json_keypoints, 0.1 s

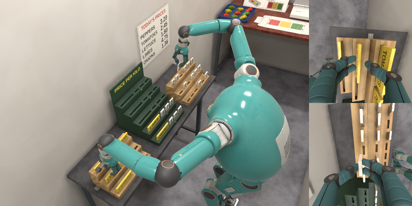R 507 -279 222, 14 0 -99, -99 1 -14, 3, tips 0 -10 145, 12 10 146, -12 10 146. L 453 525 133, 16 0 -99, 99 -1 16, 19, tips 0 19 145, 12 -17 147, -12 -17 146. Base. Camera -150 945 1191, 43 -59 -68, -85 -53 -7
{"right": {"points": [490.2, -279.1, 341.2, 518.1, -279.5, 223.9, 495.2, -279.3, 220.7], "thumb": [0.0, -10.4, 144.9], "index": [11.5, 9.9, 146.1], "middle": [-11.5, 9.9, 146.4]}, "left": {"points": [434.0, 525.4, 251.7, 472.1, 525.1, 136.2, 433.8, 525.4, 130.1], "thumb": [0.0, 18.5, 145.0], "index": [11.5, -17.4, 147.2], "middle": [-11.5, -17.3, 146.5]}, "base": [0.0, 0.0, 0.000]}

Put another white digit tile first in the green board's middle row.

{"right": {"points": [492.2, -232.1, 363.5, 516.3, -232.7, 245.5, 496.4, -232.5, 243.1], "thumb": [0.0, 1.1, 139.7], "index": [11.5, 1.2, 142.5], "middle": [-11.5, 0.0, 142.4]}, "left": {"points": [434.2, 525.9, 251.2, 472.5, 525.5, 135.8, 433.8, 525.8, 129.6], "thumb": [0.0, 18.6, 145.0], "index": [11.5, -17.6, 147.1], "middle": [-11.5, -17.4, 146.4]}}
